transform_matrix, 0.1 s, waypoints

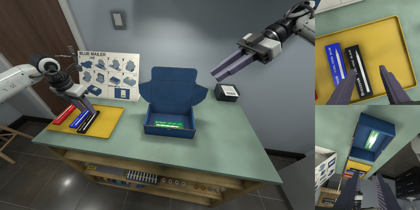R 589 -141 1112, -19 72 -67, -97 -26 0, 36. L 492 430 914, 17 -3 -98, -11 -99 1, 54. Base. Head 10 42. Camera 152 15 1320, 73 13 -67, 17 -98 0
right matrix: 0.173 -0.966 -0.194 0.589 -0.649 -0.259 0.715 -0.141 -0.741 0.002 -0.672 1.112; gripper: 0.036
left matrix: 0.979 -0.111 0.172 0.492 -0.108 -0.994 -0.029 0.430 0.174 0.010 -0.985 0.914; gripper: 0.054
base: 0.000 0.000 0.000
head: 0.174 0.735

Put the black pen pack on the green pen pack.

right matrix: 0.186 -0.963 -0.197 0.589 -0.652 -0.271 0.708 -0.141 -0.735 -0.004 -0.678 1.112
left matrix: 0.984 0.045 0.172 0.489 0.045 -0.999 0.007 0.460 0.172 0.001 -0.985 0.894
head: 0.177 0.733
